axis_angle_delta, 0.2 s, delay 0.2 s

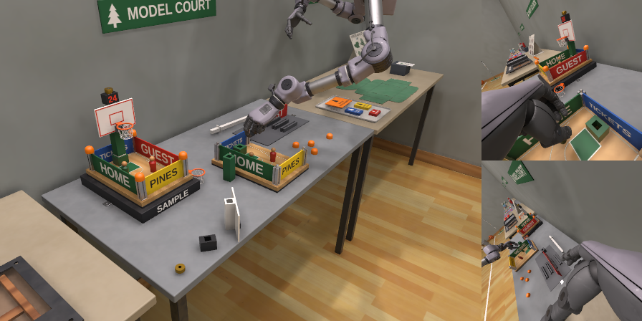R 349 -213 410, -57 67 -48, 82 38 -43, 96, tips 15 -12 123, 26 105 124, 5 106 125, -16 106 122, -40 102 103. L 372 589 150, 28 -14 -95, -59 -81 -5, 19, tips 15 -30 124, 22 -64 125, 5 -64 125, -11 -40 65, -27 -38 59. Base. Camera 20 1845 753, 26 -83 -49, -95 -31 1

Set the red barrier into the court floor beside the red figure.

right position: 0.0 0.0 0.0; thumb: 0.0 0.0 0.0; index: 0.0 0.0 0.0; ring: 0.0 0.0 0.0
left position: 0.5 -10.7 -0.4; rotation: -0.03 0.04 -1.00 18.5; gripper: 1.9; thumb: 0.0 0.0 0.0; index: 0.0 0.0 0.0; middle: 0.0 0.0 0.0; ring: 0.0 0.0 0.1; little: 0.0 0.0 0.0
base: 0.0 0.0 0.0
